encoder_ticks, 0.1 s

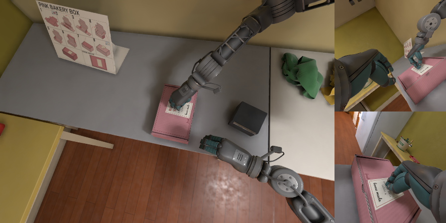R joints 46 21 -70 81 34 -39 22, 588 35 875, 14 12 -98, 74 65 18, 0, tips 15 46 122, 22 52 126, 4 49 124, -12 51 121. L joints -15 57 -26 132 -34 -31 77, 456 189 982, 61 -19 -77, -73 25 -64, 20, tips 15 -29 124, 21 -64 125, 4 -64 125, -13 -65 121. Torso joints 673. Base. Camera 541 273 1545, 14 -29 -95, -98 -18 -9
2575,2288,1249,2975,2437,1599,2295,0,15,46,122,22,52,126,4,49,124,-12,51,121,1880,2701,1750,3554,1659,1698,2921,20,15,-29,124,21,-64,125,4,-64,125,-13,-65,121,673,0,0,2048

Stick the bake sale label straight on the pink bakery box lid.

2574,2286,1247,2969,2438,1601,2294,0,16,58,118,20,41,121,5,46,123,-12,51,121,1878,2702,1750,3554,1659,1698,2921,20,15,-29,124,21,-64,125,4,-64,125,-13,-65,121,672,0,0,2048
